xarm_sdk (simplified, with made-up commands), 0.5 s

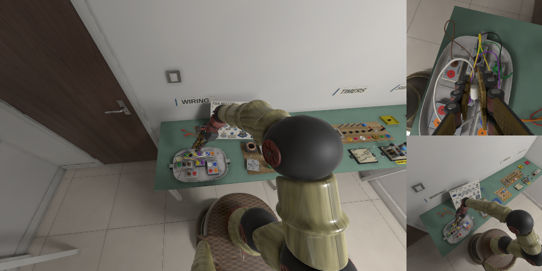R 430 216 230, -16 47 -87, 93 35 2, 11. Base. Camera 48 190 933, 56 -2 -83, -3 -100 0
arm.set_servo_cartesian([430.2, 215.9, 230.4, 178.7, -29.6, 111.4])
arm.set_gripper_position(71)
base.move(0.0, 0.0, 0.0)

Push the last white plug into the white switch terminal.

arm.set_servo_cartesian([396.8, 156.0, 197.2, 179.6, -51.9, 82.1])
arm.set_gripper_position(60)
base.move(0.0, 0.2, 0.0)
